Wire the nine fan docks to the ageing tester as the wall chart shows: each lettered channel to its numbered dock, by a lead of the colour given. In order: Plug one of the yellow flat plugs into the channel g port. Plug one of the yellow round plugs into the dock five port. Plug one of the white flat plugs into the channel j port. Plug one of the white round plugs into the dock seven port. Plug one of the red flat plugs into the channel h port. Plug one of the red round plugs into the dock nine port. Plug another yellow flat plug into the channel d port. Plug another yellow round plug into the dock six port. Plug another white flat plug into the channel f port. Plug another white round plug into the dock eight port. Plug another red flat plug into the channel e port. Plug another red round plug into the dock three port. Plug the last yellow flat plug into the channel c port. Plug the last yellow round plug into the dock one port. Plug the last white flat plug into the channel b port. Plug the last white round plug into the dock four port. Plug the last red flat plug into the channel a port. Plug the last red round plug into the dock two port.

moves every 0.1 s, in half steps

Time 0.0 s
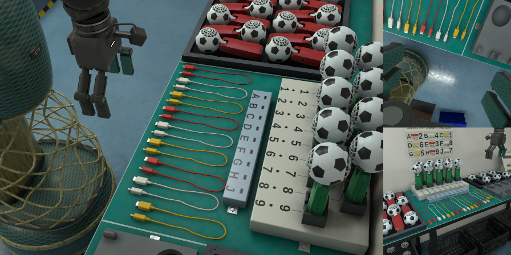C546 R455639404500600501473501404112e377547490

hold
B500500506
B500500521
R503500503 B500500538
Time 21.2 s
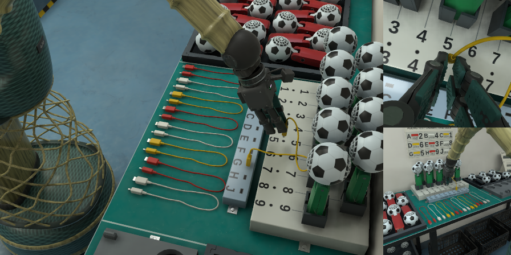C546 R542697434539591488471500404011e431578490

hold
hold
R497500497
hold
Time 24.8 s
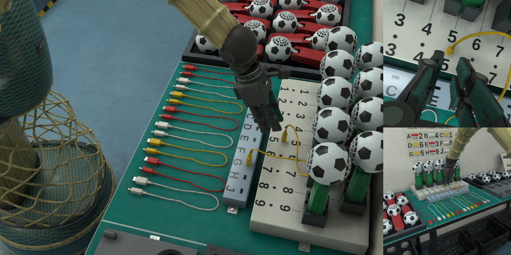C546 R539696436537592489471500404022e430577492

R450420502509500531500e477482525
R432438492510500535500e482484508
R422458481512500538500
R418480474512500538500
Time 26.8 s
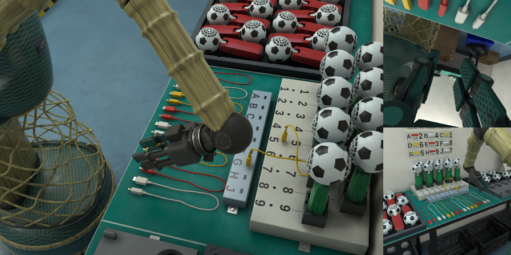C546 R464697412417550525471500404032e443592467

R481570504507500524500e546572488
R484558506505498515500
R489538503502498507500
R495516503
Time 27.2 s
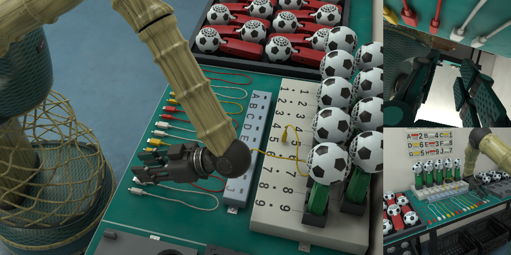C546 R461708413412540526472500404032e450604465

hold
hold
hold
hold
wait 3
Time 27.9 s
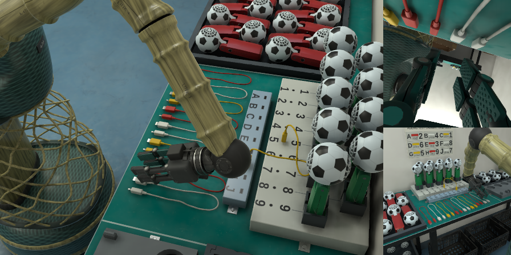C546 R462708413412541526472500404032e450604465

R499522498500502500492
R499542498
R497544495
R498530500
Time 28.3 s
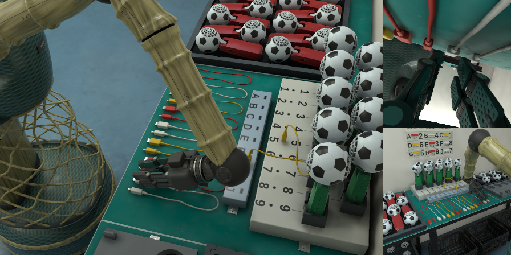C546 R461715412413540527471500404024e452608462

R498514501
hold
hold
R500502500500500500490
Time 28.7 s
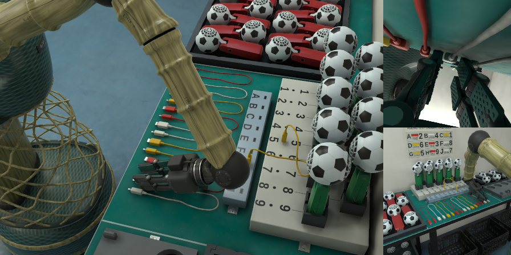C546 R461716412413541527471500404024e453609462

R500502500500500500490
R500502500500500500490
R498502501500500500491
R498502501500500498491
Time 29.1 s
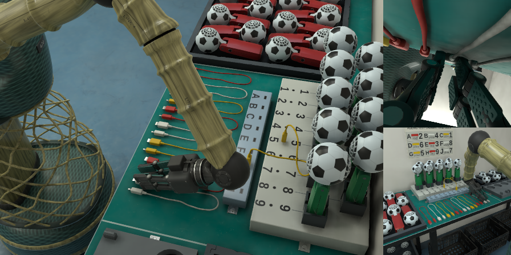C546 R461716412412540527471500404017e453610462

R500502502500500498491
hold
hold
R506476499499500496500
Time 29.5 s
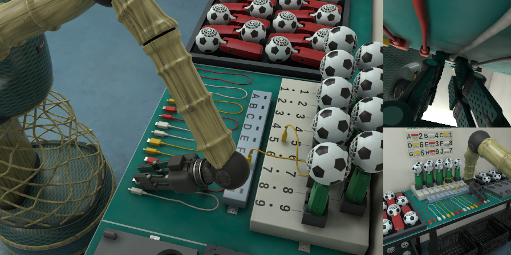C546 R461716412413541527471500404017e453609462

R515448497497500489500
R517428496493500478500e464432522
R517424496491500469500e455420526
R524430493490500467500
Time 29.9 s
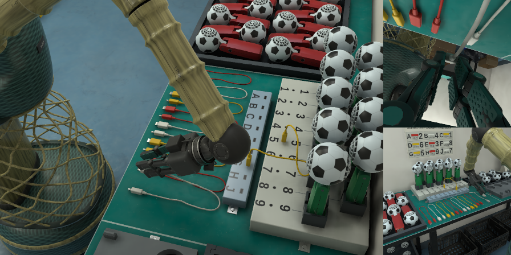C546 R465703412420555525471501404017e446596466

R529440489488500466500
R536456488488500464500
R539466491490500465500
R539474491490500465500
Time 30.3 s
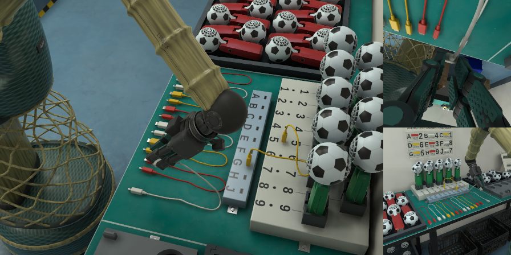C546 R474692409440578519471500404017e436583469

R540484489488500464500
R539490491488500464500e471466518
R539494493488500464500e472468516
R539494491488500464500e469468511
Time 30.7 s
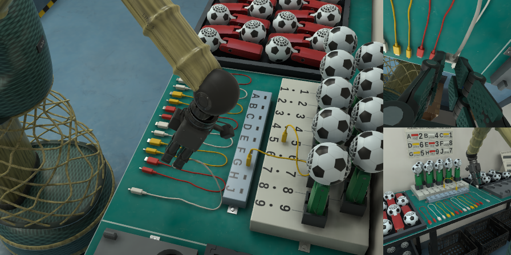C546 R483690407463592511471500404017e429575471

R537496490488500462500e467468509
R535498490490500463500e468470507
R537498490490498465500e468472503
R541500493488498464500
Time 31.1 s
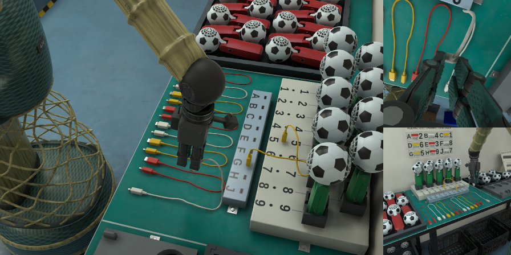C546 R491690404489599504471501404017e423569472

R541500493488500464500
R541502491488500464500
R544504490488500462500
R546510488488500462500
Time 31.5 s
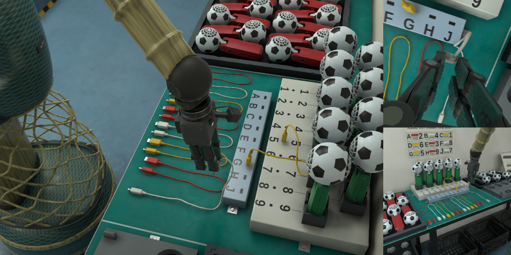C546 R501690402516599495471500404017e417564470

R546516486490500465500
R546532488490498467500
R544546490491498471500
R531550491494500482500
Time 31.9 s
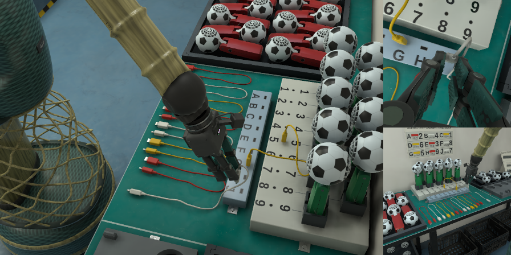C546 R511698400538592489471500404017e414564459

R516546494
R506528499500500498500
hold
R498500501
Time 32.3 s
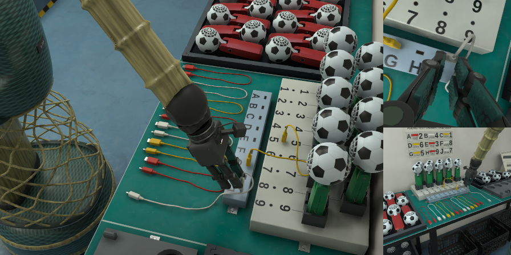C546 R512703399539591488471500404017e416566454

hold
hold
R501500502
hold
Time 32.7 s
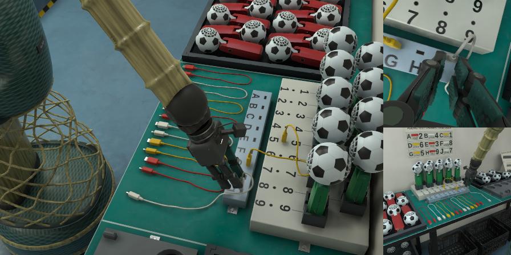C546 R512703399539591489471500404017e416566454

R501500504
hold
hold
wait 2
R501504504
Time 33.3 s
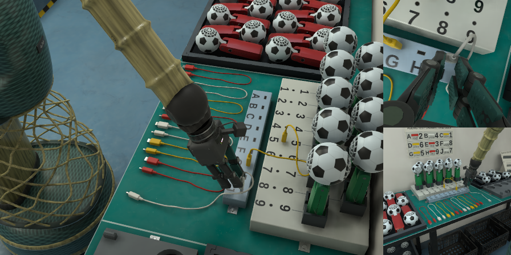C546 R513703400539591489471500404017e417566454

R502510509
R501512506
R500512502
R500510500
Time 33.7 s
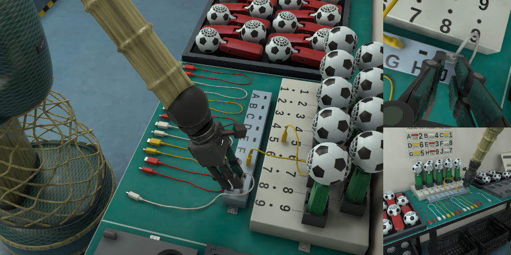C546 R513706401539591488471500404017e418567454

R500510500
R500510500
R500512500
R500514502
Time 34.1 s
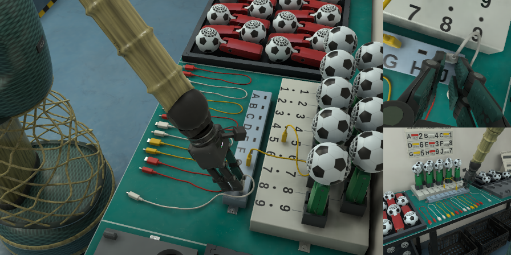C546 R513707401540591488471500404017e418568452

R500516500
R500520500
R502522500
R502520500
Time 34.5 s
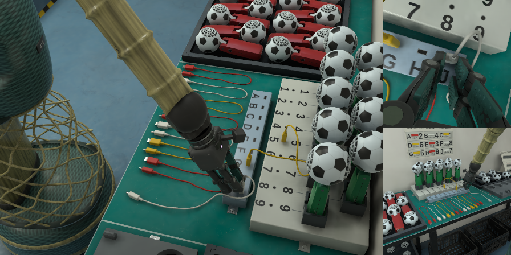C546 R513709401540591488471500404017e419569450

R500514500
R500508500
R500502500
R500498500
R498496500
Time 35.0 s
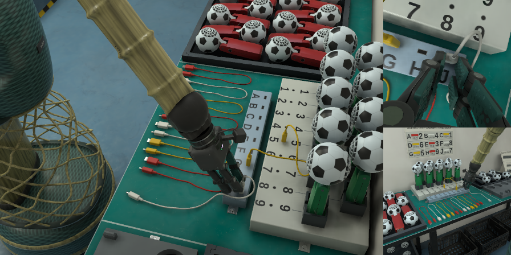C546 R513709401540591488471500404017e419569451

R498494500e503500511
hold
hold
R498496500500500500510
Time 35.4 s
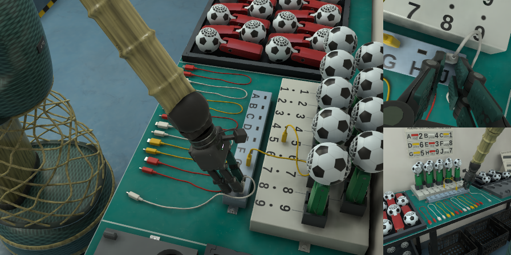C546 R513709401539591489471500404017e419569452

hold
hold
R501498502
R499494504
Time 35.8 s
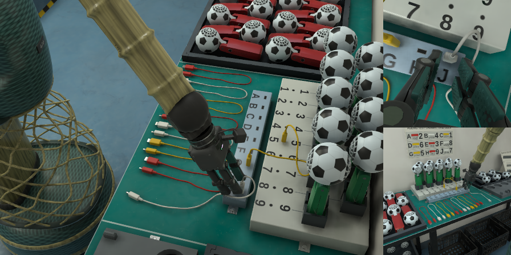C546 R513708401539591489472501404027e419569452

R490474506
R480450507501500504505
R471434508506502516500
R467430510509504529500
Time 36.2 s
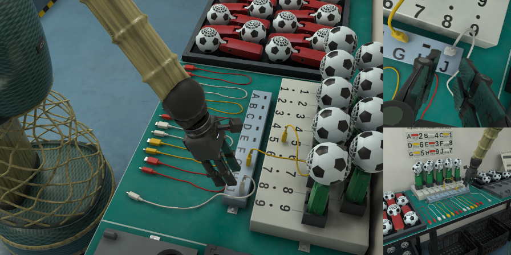C546 R509699402534593491471501404032e416564460

R461438507512504534500
R454454503514504536500
R447472498514504536500
R449486498514502536500e522516509
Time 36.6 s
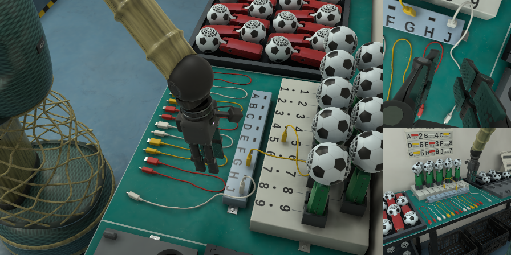C546 R499688402510600499468502405032e417565470

R451494499514502534500e527520500
R453500499514504534500
R451502497514504536500
R454504495514502536500
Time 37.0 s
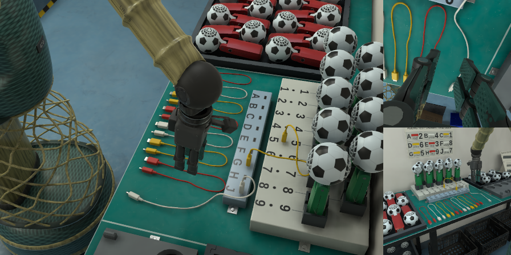C546 R488687402484598510465504406032e422569469

R454504493514504536500
R454504493514504536500
R454504495514504534500
R456504496514504534500
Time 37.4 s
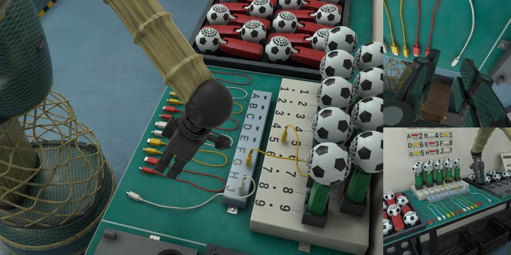C546 R478688400460590520462504408032e428575463

R454506495514502536500
R454508495514502536500e534542477
R456514496514504536500e534544477
R457520498514504534500e535548473
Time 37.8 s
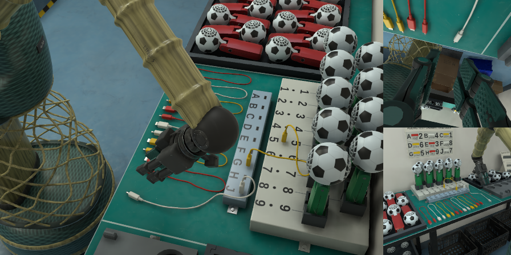C546 R468690399439574529459503409032e435583458

R461530501514504534500
R465542502514502534500
R472554506514502534500
R477558509513504532500
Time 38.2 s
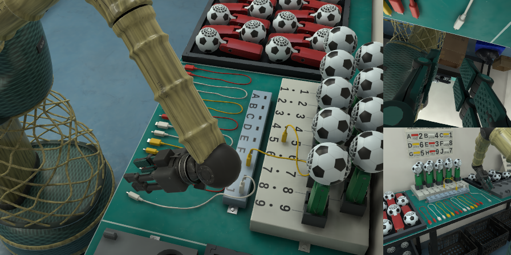C546 R461697399425556537457502410032e443595452

R482554508508502525500
R486544507505500514500
R490524506503500505500
hold
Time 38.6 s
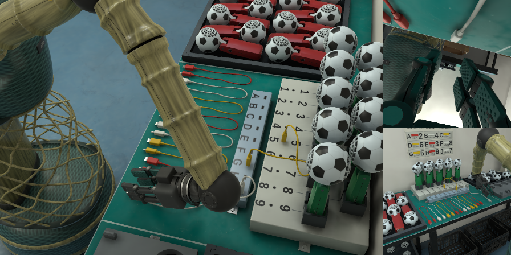C546 R458708400418541541455500411032e448605449

R500498502500500500500
R501498502
R501504502500502500487
R500522500500508500500
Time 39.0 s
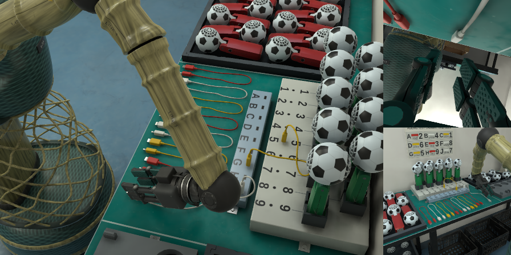C546 R458708401418541541455500411031e448605449

R496538499500514500500
R496542499500510500500e512528486
R498532500500504500500
R500514502
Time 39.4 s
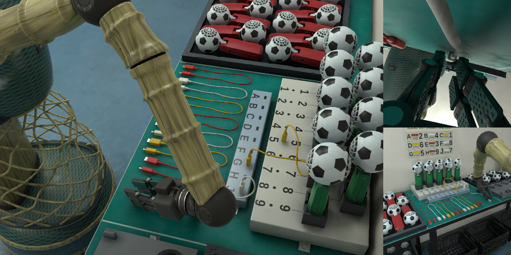C546 R457716400421540547449500414019e450611446

R498504501
R498502501500500500491
R498502501500500500491
R498502501500500500491
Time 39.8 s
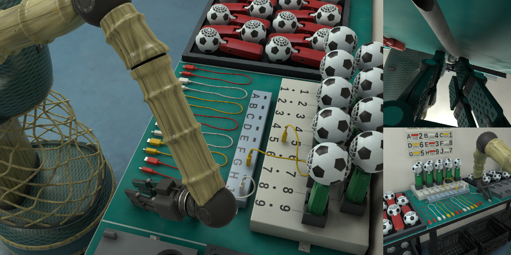C546 R457716401421540547449500414019e450611446

hold
hold
R500502502500500498494
R500502502500500498494
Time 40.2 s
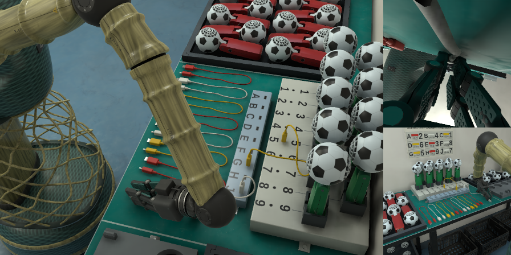C546 R457716400421541547449500414011e450611446

R500502502500500500494
hold
hold
R504474499499500496500
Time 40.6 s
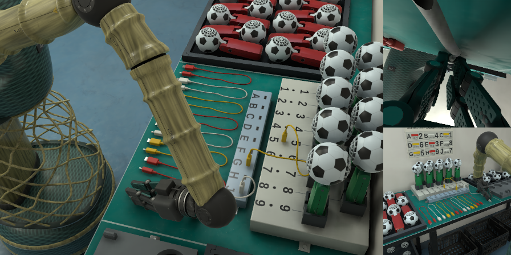C546 R457716400421540547449500414011e450611446

R509446498496500491500
R509420496492498484500
R509408496491496479500e460418531
R514402495488496474500e452414536
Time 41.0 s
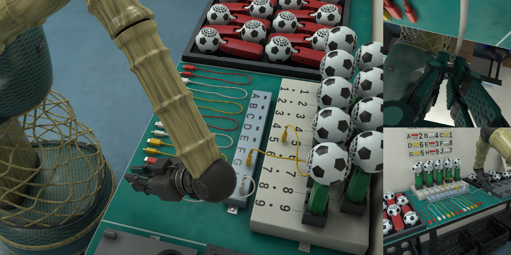C546 R459701399426551543450502413011e443597450

R522406495486496472500e448416537
R537416499487496470500e452430536
R554432505487496468500
R566456510485496468500
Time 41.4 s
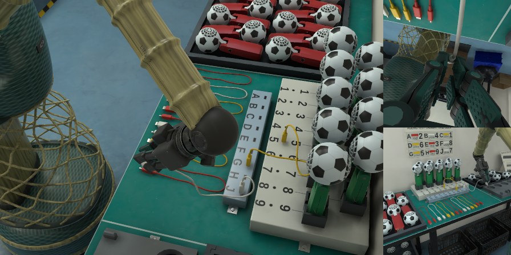C546 R468683399439571535454504412011e433581457

R569474511485496468500
R571486511486496466500
R571492513486496466500e486480532
R569496514486496466500
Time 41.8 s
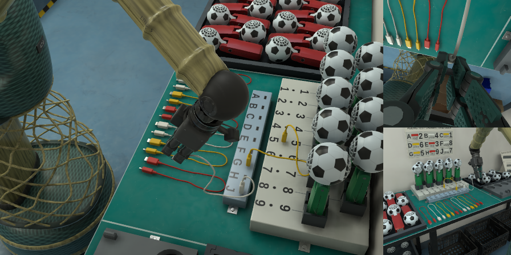C546 R483679401458587525458505410011e429576463

R570496517484496465500
R570496515484496465500
R567498514486494466500
R569500514486494466500e489486530
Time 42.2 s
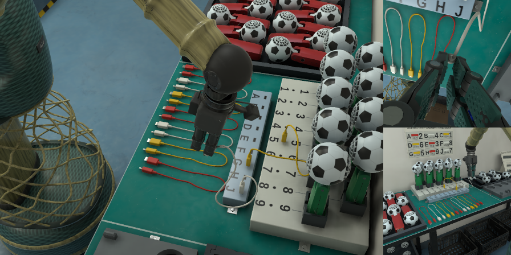C546 R500678405484598512463505407011e426572469

R571500513484496465500e490490533
R573500513484496465500e490490526
R573502513486496466500e492492523
R575506514486496466500
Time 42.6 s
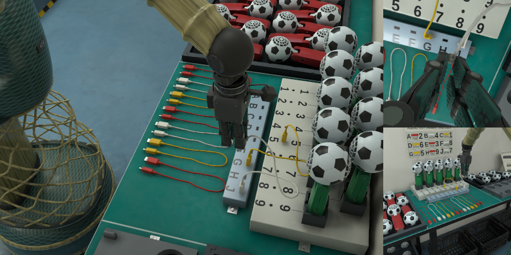C546 R517678408509600501467503406011e425571475

R577514512486496466500
R576532510486496466500
R569550511485496468500
R550566508488496472500
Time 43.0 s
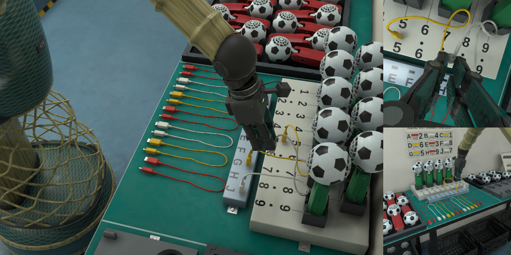C546 R531684410530595492470501405011e427572476

R528572505491496479500
R512562501e514516477
R504552499499500496500e516518485
R504530501
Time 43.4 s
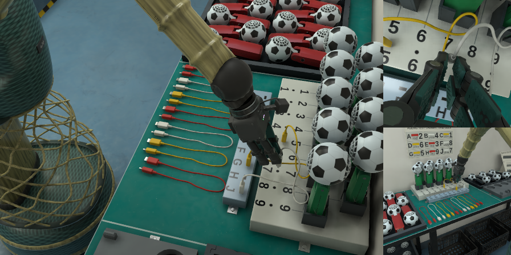C546 R535698410539591488471500404011e430576472

R500510502
hold
R498500500
hold
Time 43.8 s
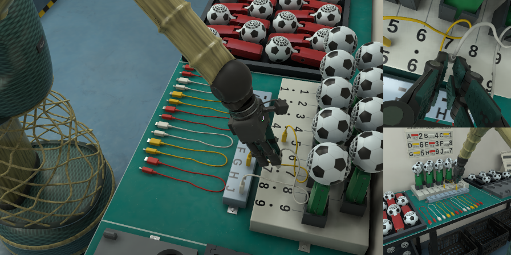C546 R535699410539591488471500404011e430576471

hold
R498500500
hold
hold
R500500500
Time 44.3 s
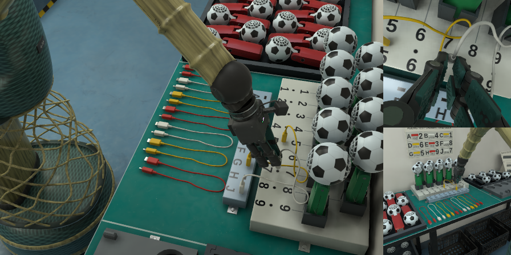C546 R535699410539591488471500404011e430576471

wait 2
R502504507
R503510513
R503512511
R501512504
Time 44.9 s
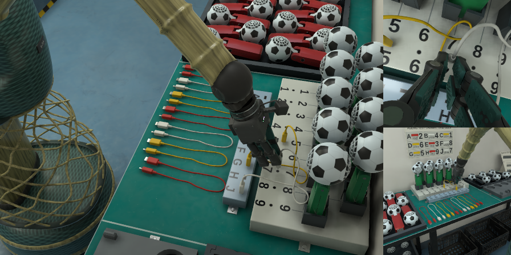C546 R536701412539591488471500404011e431577472

R500510500
R498510500
R500510502
R501512502
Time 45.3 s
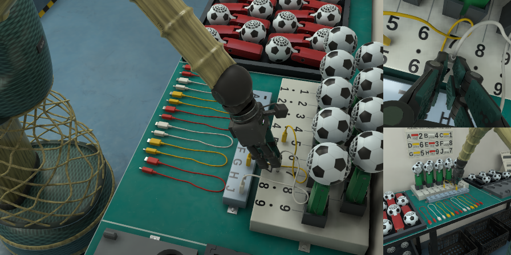C546 R536703412539591488471500404011e432578471

R501516502
R501518502
R501522502
R501524502
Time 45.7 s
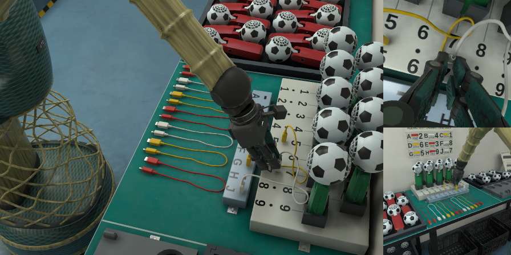C546 R536704412540591488471500404011e432578470

R501524502
R501516502
R501508502
R501502502
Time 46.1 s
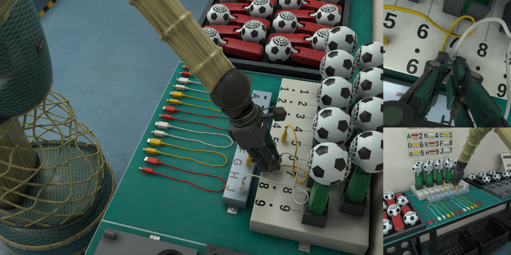C546 R536705412540591488471500404011e432578470

R501498502
R501496502
R500496500
hold
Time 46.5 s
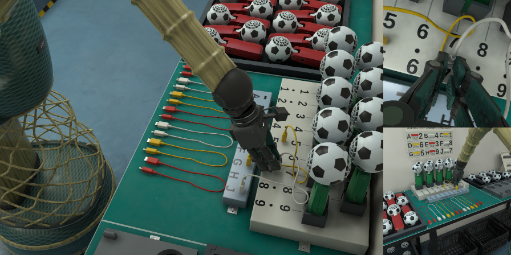C546 R536705412539592488471500404011e432579470

hold
R500496502500500500510
hold
hold
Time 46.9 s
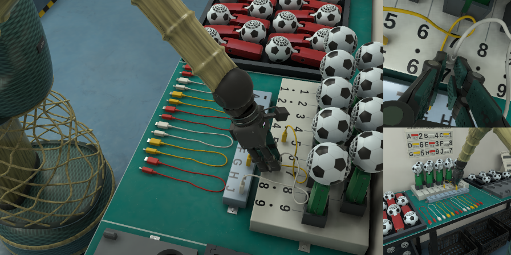C546 R536705412538592489471500404014e432578470

hold
R494488501
R483462504
R471434509502500509511
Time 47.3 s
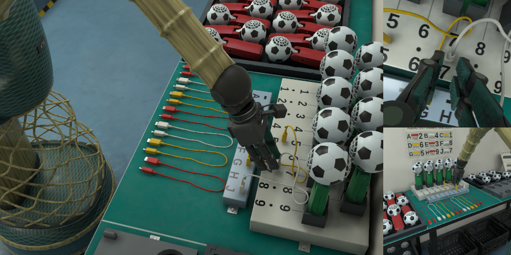C546 R534701412539592489471500404021e430576471

R464416512507500522500e485482554
R457420514511502531500
R447436516512502536500
R437456516514502536500
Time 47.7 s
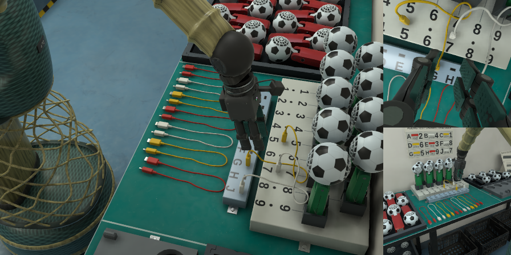C546 R524685415519598495471501404032e426572481

R433478515514502536500
R434494517512502538500
R436502518512502538500
R439502516513502538500e518518500
